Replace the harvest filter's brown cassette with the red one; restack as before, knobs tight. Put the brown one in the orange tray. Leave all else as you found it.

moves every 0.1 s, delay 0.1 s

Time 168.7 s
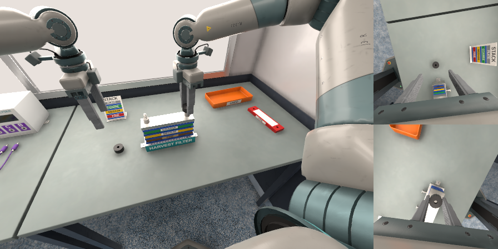C544 R501590369500600500550500414039e582504353 L427584349500600500474500597084e375517282 E474543

R500499499500433500500
R500499499500425500500e503519509
R500499499500423500500
R499499499500423500500
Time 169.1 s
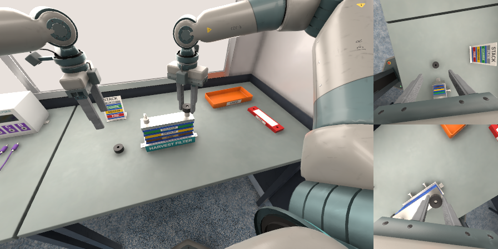C544 R501590369500600500596500474039e584509355 L427585349500600500474500597084e375517281 E474543

R499499499500424500500e501516507
R499499499500424500500
R499499499500424500500
R499499499500424500500e501515506
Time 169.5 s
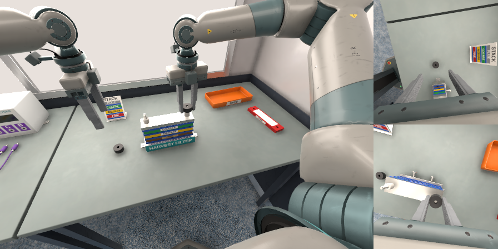C544 R501590369500600500583500556039e585514357 L427584349500600500474500597084e375517281 E474543

R499498499500424500500
R499498499500424500500
R499498499500424500500e500514506
R499498499500424500500
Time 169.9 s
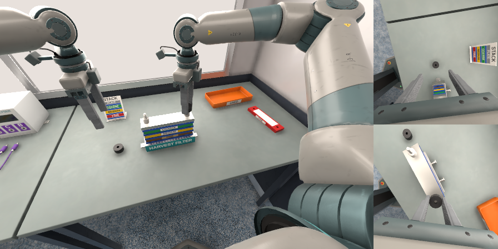C544 R501590369500600500523500597039e585517358 L427584349500600500474500597084e375517281 E474543

R499498499500424500500e499512505
R499498499500425500500
R499498499500425500500e498511504
R499498499500424500500
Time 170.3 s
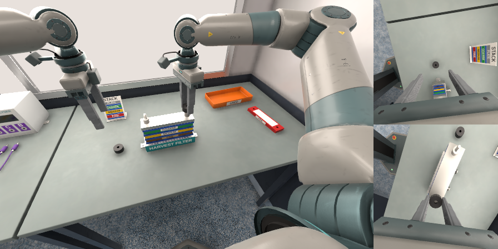C544 R501590369500600500443500582039e585522360 L427585349500600500474500597084e375517281 E474543

R499498499500424500500
R499498499500424500500e497510504
R499498499500424500500
R499498499500424500500
